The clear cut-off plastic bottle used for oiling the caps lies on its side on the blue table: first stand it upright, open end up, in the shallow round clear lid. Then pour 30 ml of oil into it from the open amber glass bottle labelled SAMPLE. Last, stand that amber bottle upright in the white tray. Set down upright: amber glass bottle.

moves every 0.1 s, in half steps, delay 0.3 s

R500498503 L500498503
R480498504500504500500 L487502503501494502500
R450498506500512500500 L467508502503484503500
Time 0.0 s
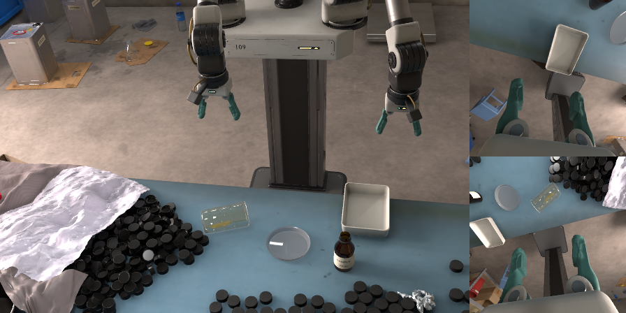C538 R474674509500600500402500522072e477584578 L581692503500600500402500522072e571585559

R417500510500522500500 L436518499505470506500
R392500515500528500500 L407528498508456506500
R383500520500530500500 L385536498511446509500
R381498527500530500500 L372538498512438511500
R394498532500528500500 L368540499512434514500
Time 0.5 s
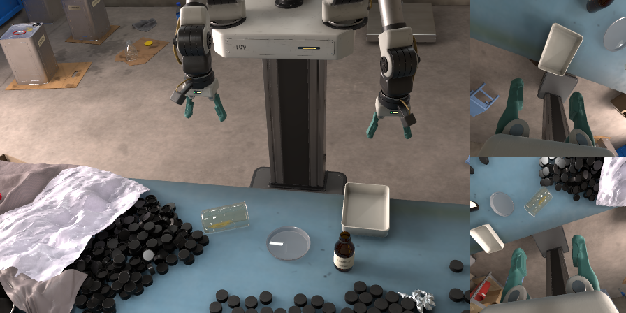C538 R461674510500600500406500534072e473584579 L570695503496600503400496503072e567587556

R409498532500524500500 L367542498510434512500
R441498524498516501500 L368542496510434512500
R471498512 L366542496512434514500
L366542496512434514500
L367542495512434514500
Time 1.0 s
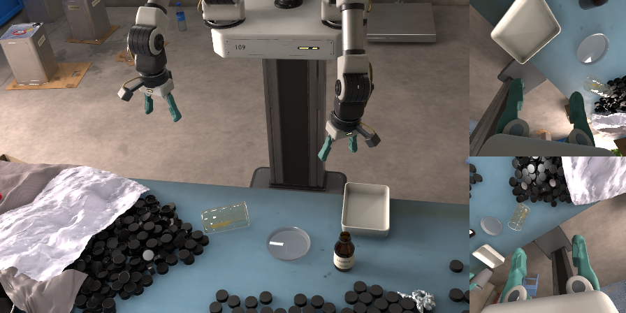C538 R438674516501600500415500553072e466584580 L542705502485599508411490455072e557594550

R504498502 L367542495510434515500
L367542495509434513500
L369544493510432512500
L373546492512432514500
L391554492510432515500
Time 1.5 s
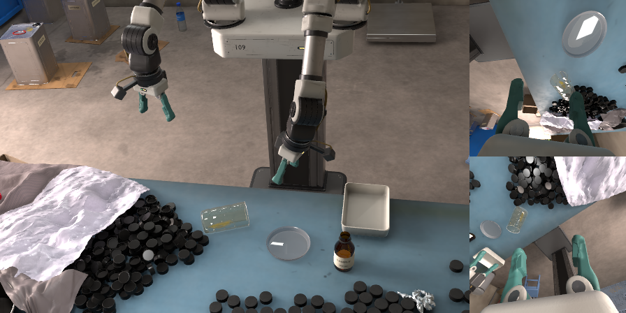C538 R436674517500600500416500554072e465584580 L508716500470595506450490414072e543606546

L420562492509434513500
L449558493508446512500
L471546493505460509500
L488526495502476506500
L496510498
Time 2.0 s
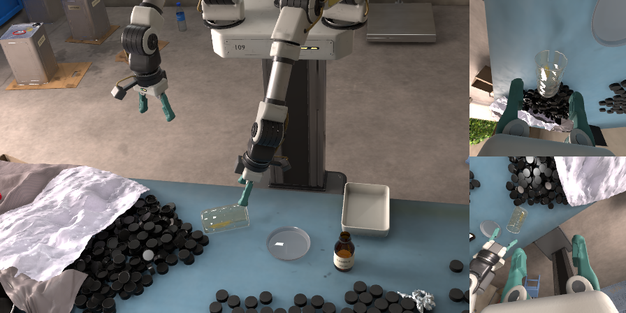C538 R436674517500600500416500554072e465584580 L481731498460592495509499400072e528625546

L502500499
hold
hold
hold
hold
R503496503 L503496503
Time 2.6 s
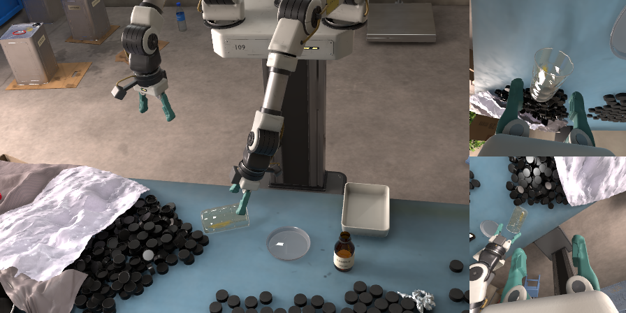C538 R436674517500600500416500554072e465584580 L479735497459591492520500402072e528629546

hold
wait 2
L496514501
L489532499
L482546497500502500500
L479550497
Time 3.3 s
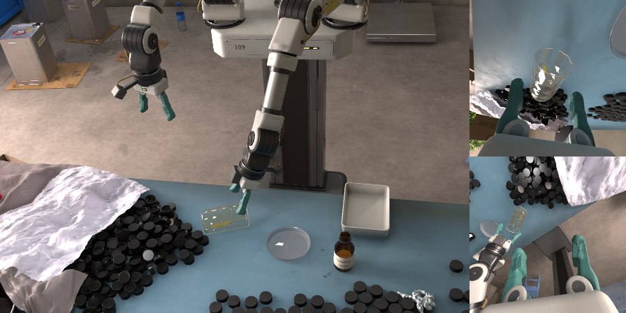C538 R436674517500600500416500554072e465584581 L479735497458591492519500402072e528629546

L480546498
L484538500497502500500
L491520502
hold
L501498502
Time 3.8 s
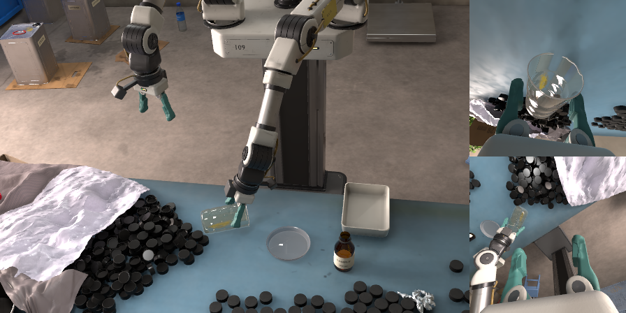C538 R436674517500600500416500554072e465584580 L474746497459591493519501402072e525642548

L503498500501500502495
hold
hold
hold
hold
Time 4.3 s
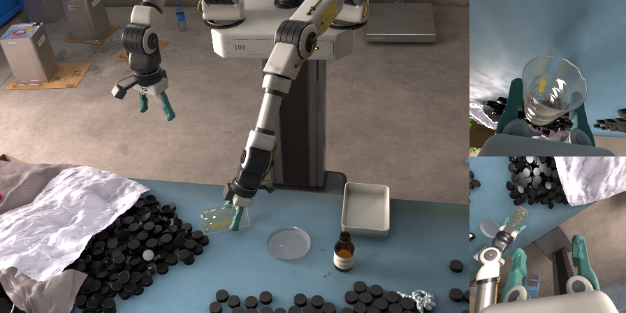C538 R436674517500600500416500554072e465584581 L473748497458591493518501402072e525647549

L501496502498500501504
hold
L503498503500500500508
hold
hold
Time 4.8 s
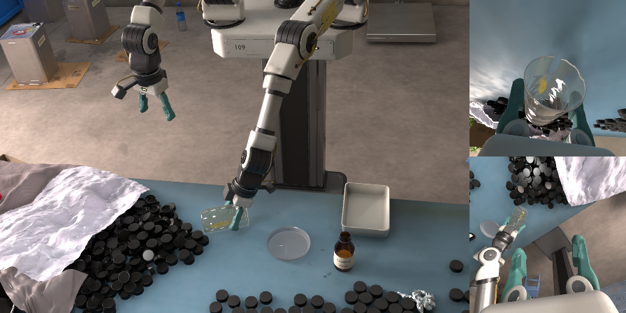C538 R436674517500600500416500554072e465584581 L473748496458590493518500402067e525647548

hold
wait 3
Le511506491
Le521502488
Le525504484
Le522506486
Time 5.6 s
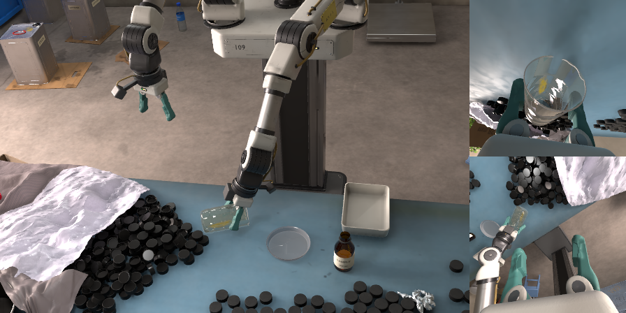C538 R436674517500600500416500554072e465584580 L473748497458591493518500402068e525647549

L503496500e524506488
L507486496495504494500e509492492
L518472490491512484500e494474500
L528456484483522470500e477454507
L542442478479528460500e461440520
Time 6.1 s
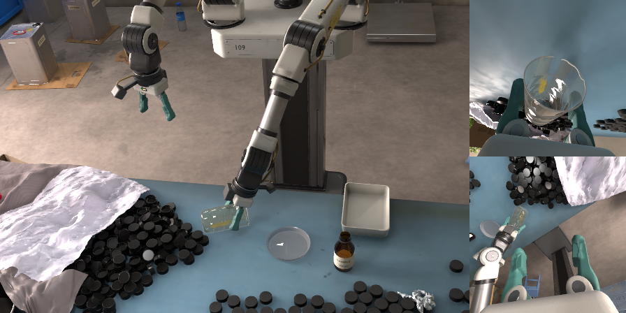C538 R436674517500600500416500554072e465584581 L473748497458591493517500402068e531647545

Re500502497 L546436474474532454500e455440528
L546436471471534451500
L545446472473534450500
L543450474473534450500
L542458475473534450500
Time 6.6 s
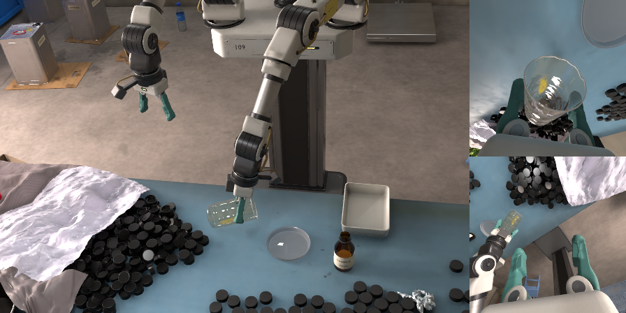C538 R436674517500600500416500554072e465584580 L482737491483597483494482402068e523632549

L542462475470536449500
L542468475470536449500
L540476476471536451500
L540482476471534451500
L542488475471534451500
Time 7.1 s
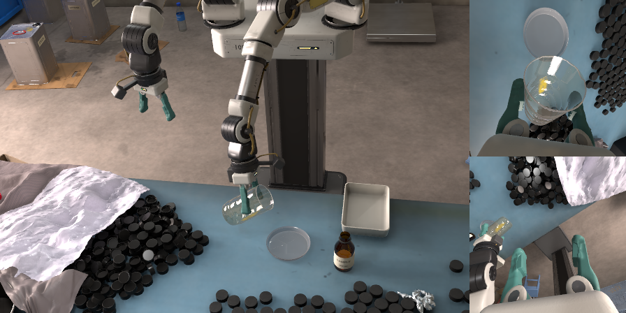C538 R436674517500600500416500554072e465584580 L492726485515591461455471416068e513629559

L545494475471536451500
L545500475471536451500
L546506477471536451500
L546510477473534452500
L539510480478528461500
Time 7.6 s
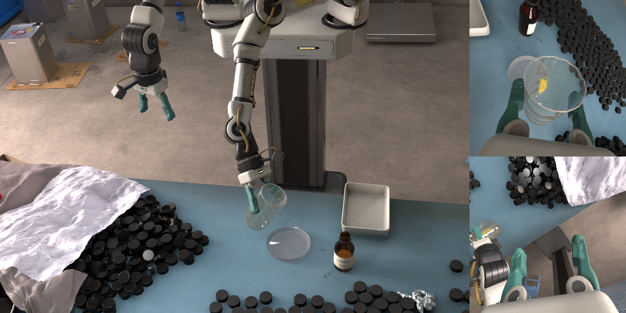C538 R436674517500600500416500554072e465584580 L502724478533569435422480440068e505639570

L528508487481520471500
L515504493489512483500
hold
L503498500
hold
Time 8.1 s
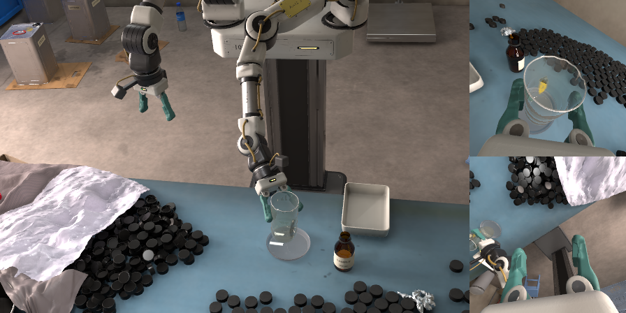C538 R436674517500600500416500554072e465584580 L511726473534544417407499462068e504656578

hold
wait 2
Le501494492
hold
L503500503e501490486
L503512503e507500484
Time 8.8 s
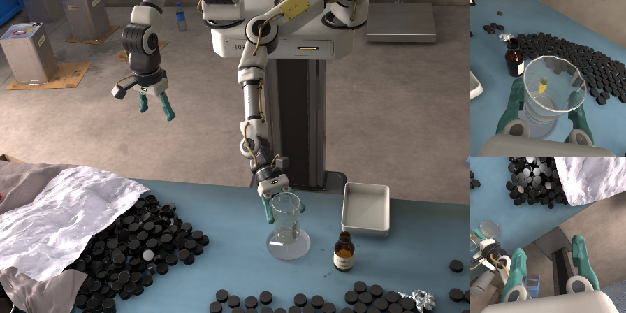C538 R436674517500600500416500554072e465584580 L511726473533542416407500463068e504656578

L503526500
L503534500
L503534500500500500510e519520482
L503520503e511510485
L501506502e505502490
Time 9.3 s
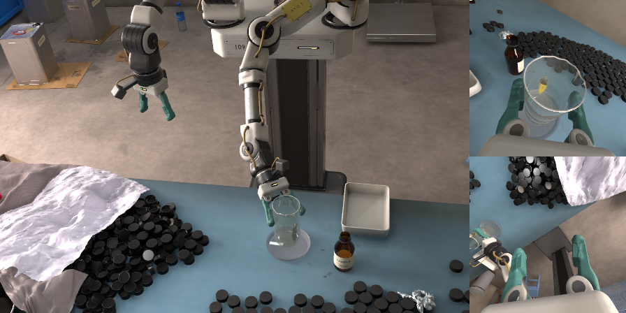C538 R436674517500600500416500554072e465584580 L511731473534542416407500463068e506657575

Le502500496
L501498502
hold
hold
hold
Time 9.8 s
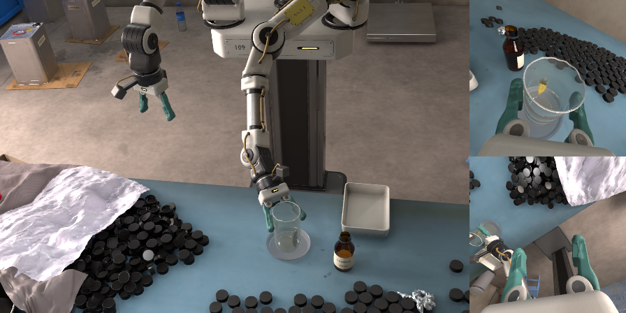C538 R436674517500600500416500554072e465584580 L511734473534542416407500463072e508658573

Le504486483
L503498503e508472469
Le513466460
Le518468459
Le522472455
Le525478455
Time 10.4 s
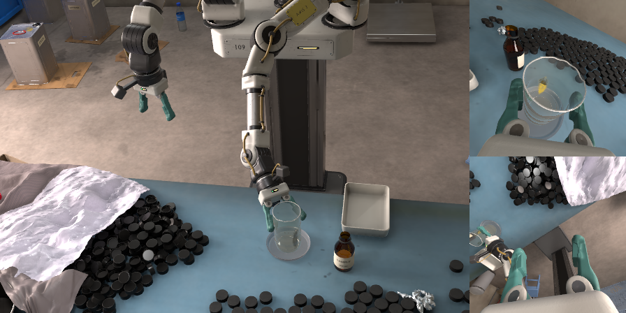C538 R436674517500600500416500554072e465584580 L511734473534542416407500463072e509654568

Le527478461
L496490514
L490482535
L484472558501502502500
L487468574503502500500
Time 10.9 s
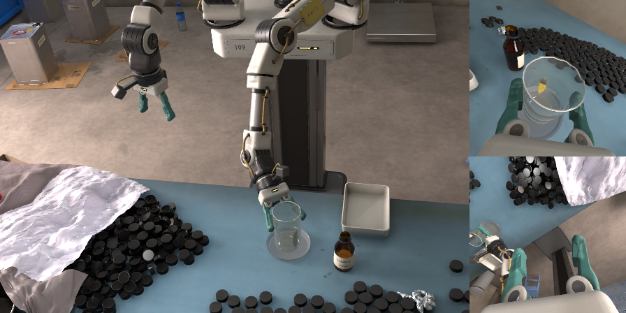C538 R436674517500600500416500554072e465584580 L511733474534542416407500463072e513648560

L515474582507508502500
Re500502497 L554488583514510501500e497424505
L575498560517512501500e563422423
L568500531517512504500e605432385
L559500511514514507500e611456398
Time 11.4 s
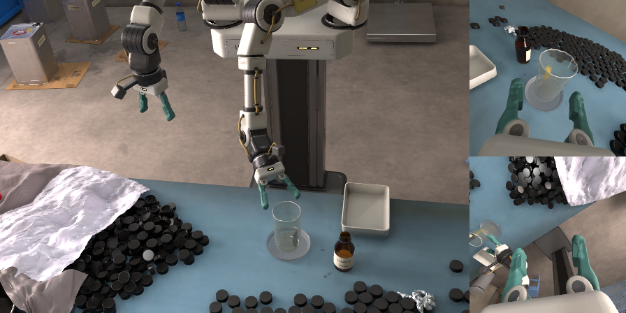C538 R436674517500600500416500554072e465584580 L510728489529545416406500467072e506637567

L560504499515514506500e597470429
L569506473517514504500e590482442
L576510441517514504500e589492451
L571514416515512503500e584506457
L559514406513510502500e590518461
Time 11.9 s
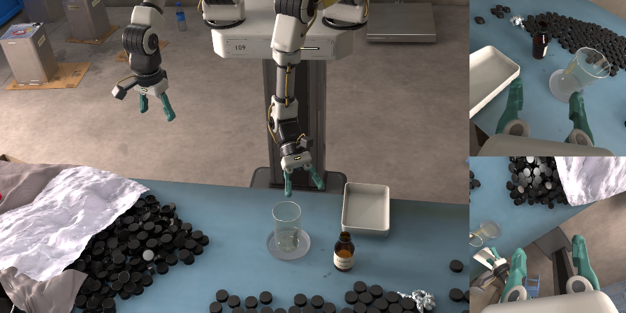C538 R436674517500600500416500554072e465584580 L527729493517558421402501479072e530621546

L545512402510508502500e591528465
L536510412507506502500e585534473
L524506432504504502500e561534482
L517502455e543528489
L507500478501502502500e520514496
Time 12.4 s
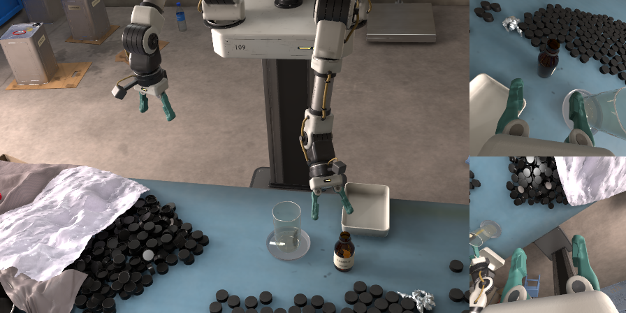C538 R436674517500600500416500554072e465584580 L540732471510566426401501487072e551626537

hold
hold
hold
hold
hold
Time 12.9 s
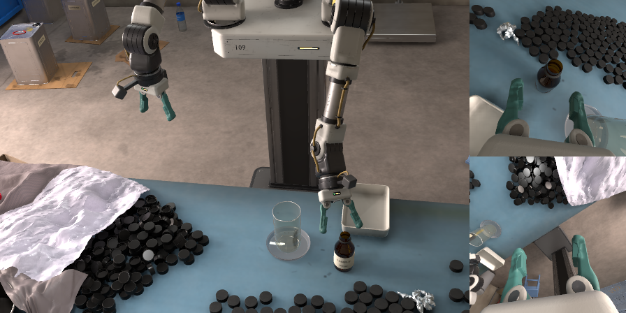C538 R436674517500600500416500554072e465584580 L542733465508567426401500489072e556629536

hold
L500500503
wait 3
L501510489
L502524475
L505536462
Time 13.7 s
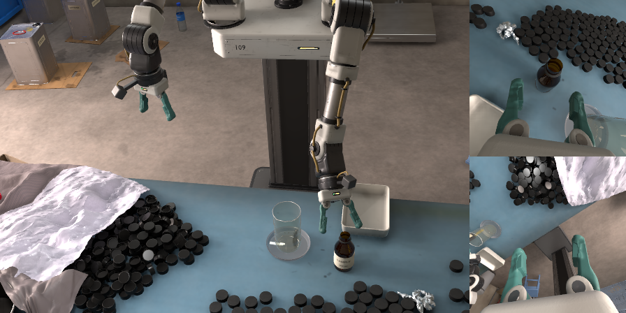C538 R436674517500600500416500554072e465584580 L542733465508567426401500489072e556629536

L505538459
L505534462
L501526470
L501514483
hold
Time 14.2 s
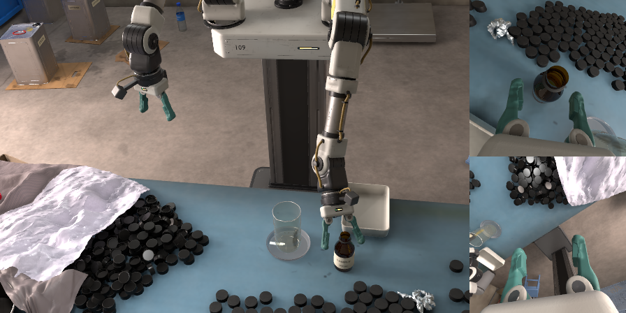C538 R436674517500600500416500554072e465584580 L543741456509567427401500488072e555642536

hold
L501498502498500501464
hold
hold
hold
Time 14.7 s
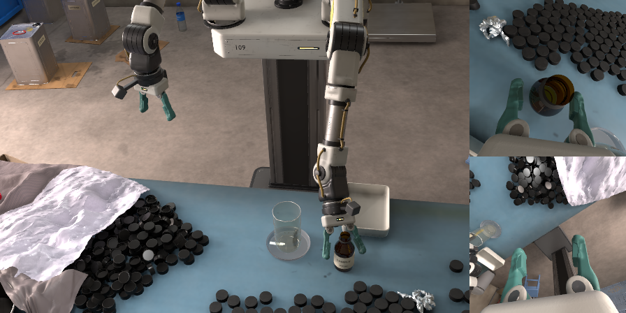C538 R436674517500600500416500554072e465584581 L543743454508567426401500489072e554646537

hold
hold
hold
hold
hold
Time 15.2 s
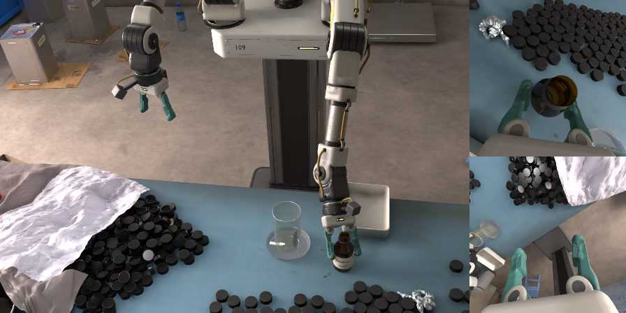C538 R436674517500600500416500554072e465584580 L543744454508567426401499489046e554646537

hold
hold
hold
L503496503
hold
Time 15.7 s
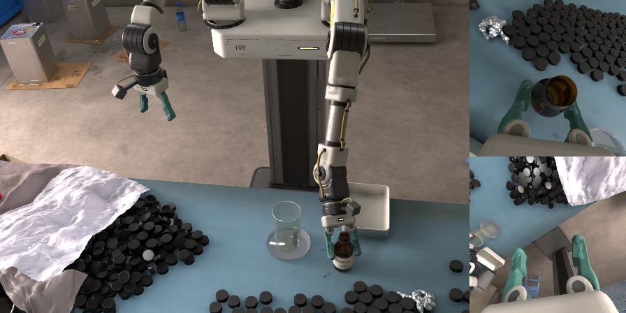C538 R436674517500600500416500554072e465584580 L543744454508567426401499489046e555646537

hold
hold
L499480511501504504500
L498462523503508510500
Re497502497 L493436538507516520500e584424491
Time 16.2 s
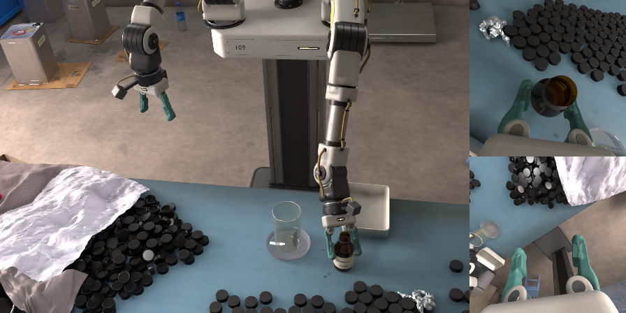C538 R436674517500600500416500554072e465584580 L543743454508567426401500489046e555646537

L486418549509520529500e626424500
L476402552510526536500e653432520
L466400553510530539500e648460535
R501498502 L455400552511532541500e628474543
L443404551509532542500e603490544
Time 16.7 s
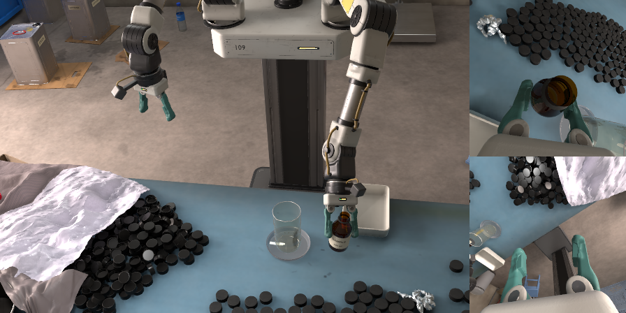C538 R436674517500600500416500554072e465584581 L541731462491570430401485498046e569632535

L432416550511534543500e575504536
L424432546511532543500e549518524
L413450542511532543500
L403468540511532543500
Re500504497 L395490540511532543500e476550481
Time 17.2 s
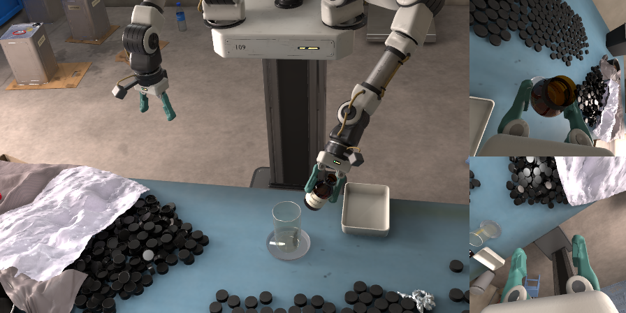C538 R436674517500600500416500554072e465584580 L528709474450566444414453520046e597625545

L389506536512530542500
L394522530511526541500
L407530524513522537500
L440526516515516537500
L474514506520508536500
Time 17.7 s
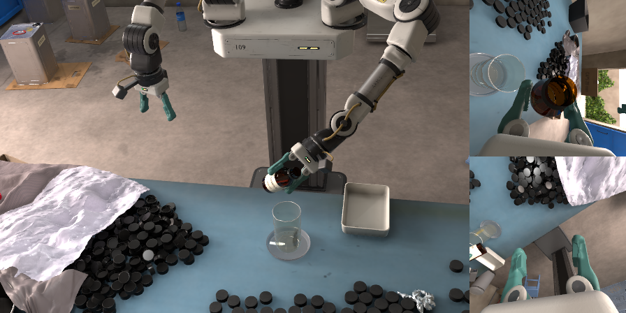C538 R436674517500600500416500554072e465584580 L502707483416545469446422533046e593638542

L496504501523502533500
L501502502522500529500
L500500503518500524500
L498498504514500520500e491530505
L498498501509500511500
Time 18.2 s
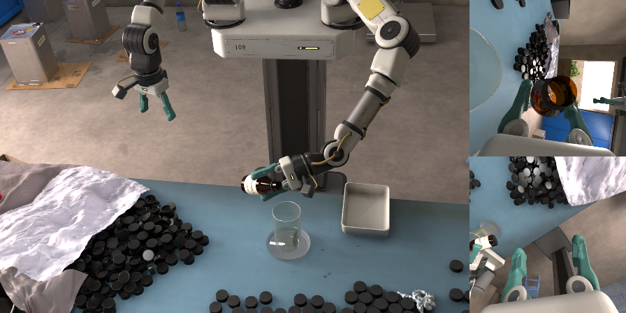C538 R436674517500600500416500554072e465584580 L494711485405523481473406521046e585650540

hold
L500498503
hold
hold
hold
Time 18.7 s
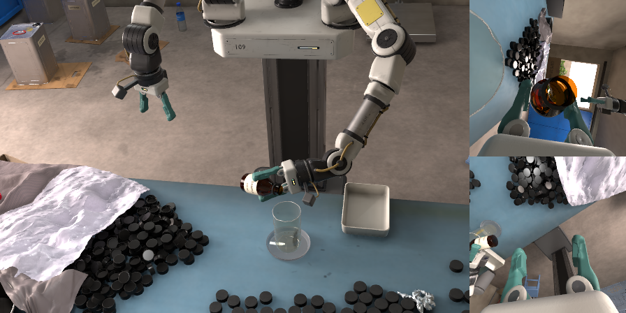C538 R436674517500600500416500554072e465584580 L494711485403516482481403515046e584653541

hold
hold
hold
hold
hold
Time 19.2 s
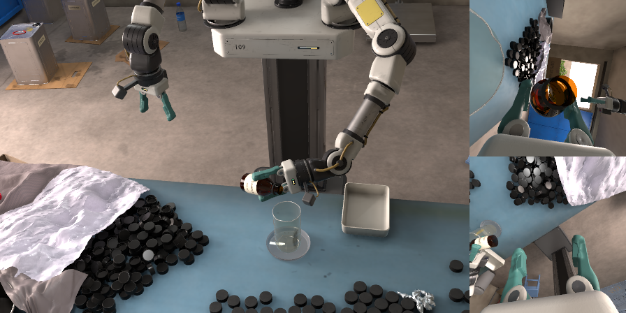C538 R436674517500600500416500554072e465584580 L494711485403516482481403515046e584653541

hold
L501498502504500505500
L500498503506500508500
L500498503509500513500
L500498503513500518500
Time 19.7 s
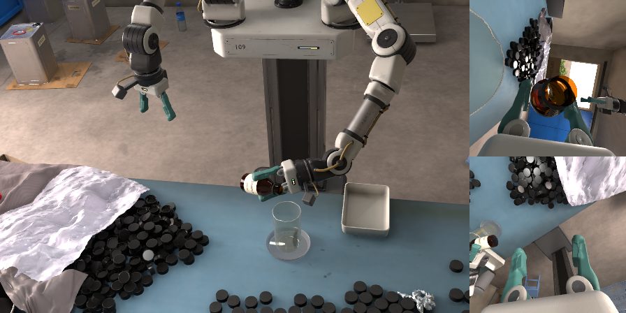C538 R436674517500600500416500554072e465584580 L494711485403515482482403514046e584653541

L501498502514500520500
L501496502514500517500
L501492502514500517500
L501488502513500515500
L501486502510500515500
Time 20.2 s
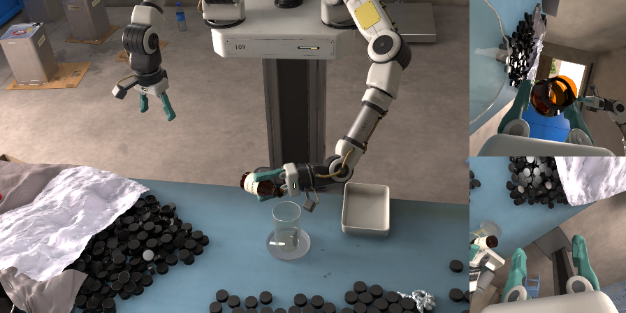C538 R436674517500600500416500554072e465584580 L494711485401504484495400504046e581658541

L501488502509500513500
L501490502508500512500
L501492502506500508500
L501494502504500505500
hold
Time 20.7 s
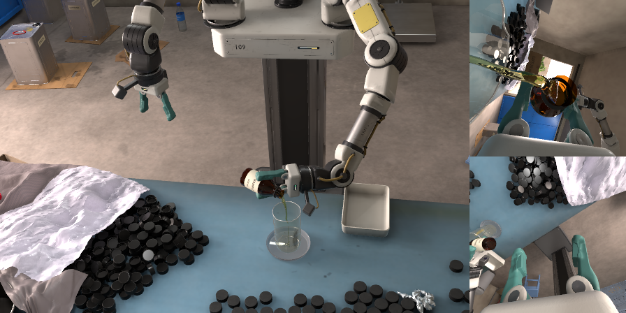C538 R436674517500600500416500554072e465584580 L494709484402494484507400495046e580660542

L500498503
hold
hold
hold
hold
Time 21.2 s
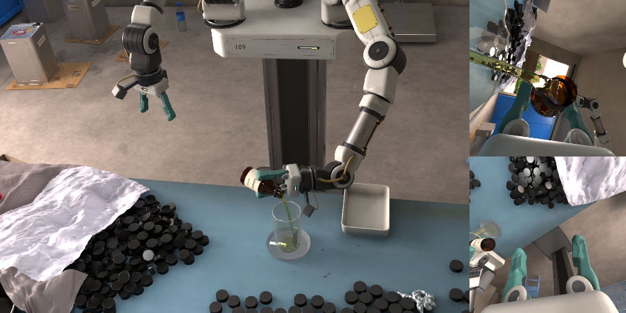C538 R436674517500600500416500554072e465584580 L494709484402492484510401492046e579661542

hold
hold
hold
hold
hold
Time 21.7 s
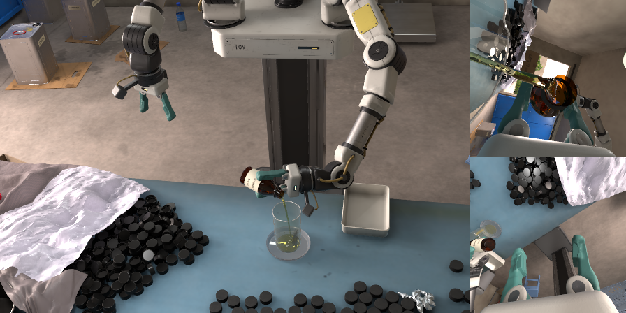C538 R436674517500600500416500554072e465584580 L494709484402492484509401493046e579661542

hold
hold
hold
hold
hold
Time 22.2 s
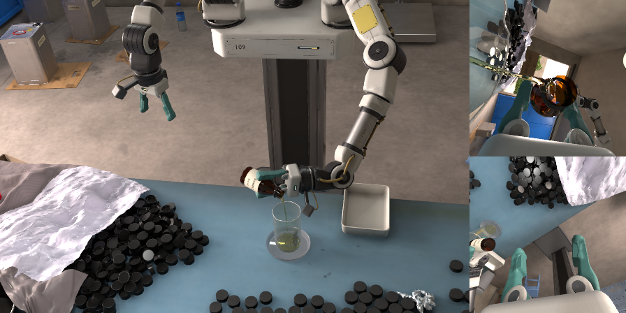C538 R436674517500600500416500554072e465584580 L494709484402492484509401493046e579661542

hold
L500502503494500492500e506500500
L498508504486500483500
L498510504481500474500
L500510503478500471500
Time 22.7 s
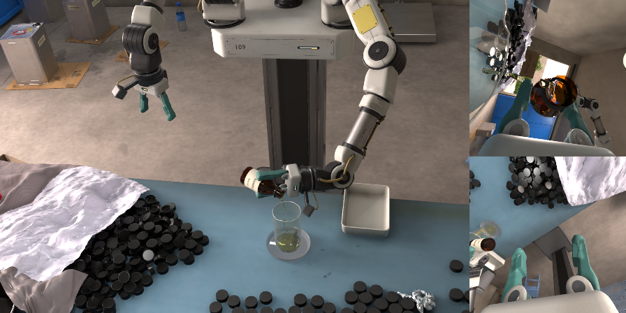C538 R436674517500600500416500554072e465584580 L494709485402493484508401494046e580661542

L501504502477500470500
L501500502474500469500
L500496503473500468500
L500496503473500465500e519462497
L500494506472500464500
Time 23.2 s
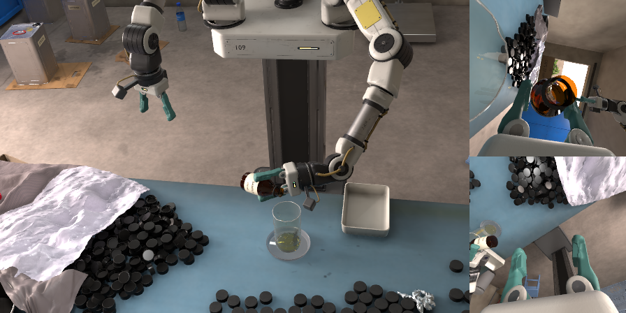C538 R436674517500600500416500554072e465584580 L494711485402513483484402513046e583654540

L505492509470500462500
L540494519470502465500e534440506
L579496528472504466500e558442519
L605500531474504469500e569448528
Re500502497 L612504531473506471500e565450534
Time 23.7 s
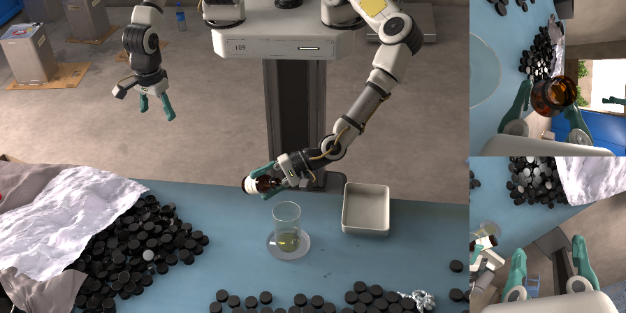C538 R436674517500600500416500554072e465584580 L496711486410538476456418536046e589643540

L617514527471506469500
L616522522469506466500
L613530519469506463500
L612536515468506462500
L611542513466506463500
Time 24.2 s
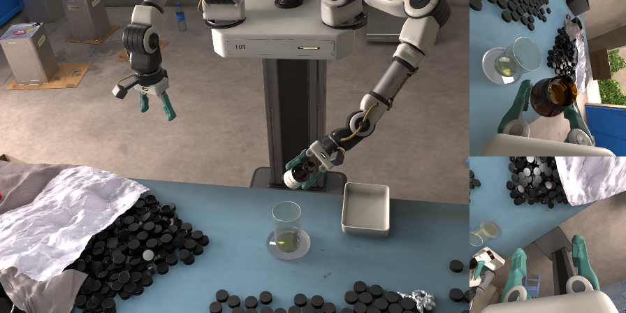C538 R436674517500600500416500554072e465584580 L524713493422554468438444555046e606632550

L608546510466506463500
L604548509469504466500
L596544508473504468500
L575534508479504476500
L551522507486502483500
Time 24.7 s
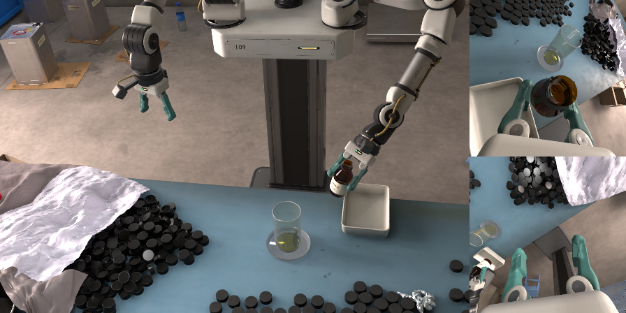C538 R436674517500600500416500554072e465584580 L548723495438565456430480569046e617634560

L527510504
L510502502
hold
hold
hold
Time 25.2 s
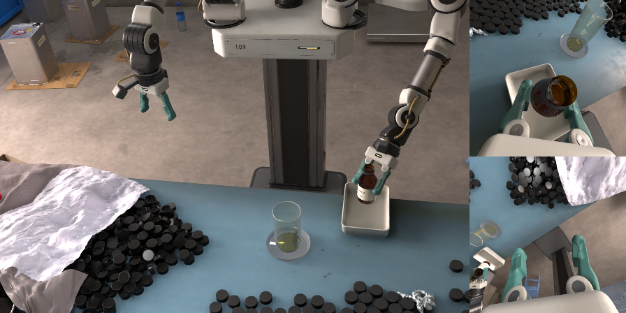C538 R436674517500600500416500554072e465584580 L563729496447567448430500571046e623640570

hold
hold
L497496503
hold
hold
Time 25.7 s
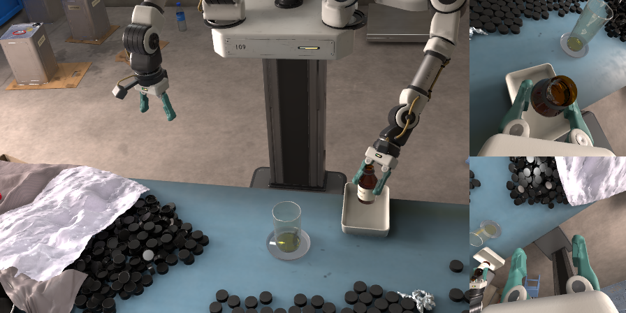C538 R436674517500600500416500554072e465584580 L563729496447567448430500571046e623640570

hold
L498516501
L498534501
L497548503
L500550503
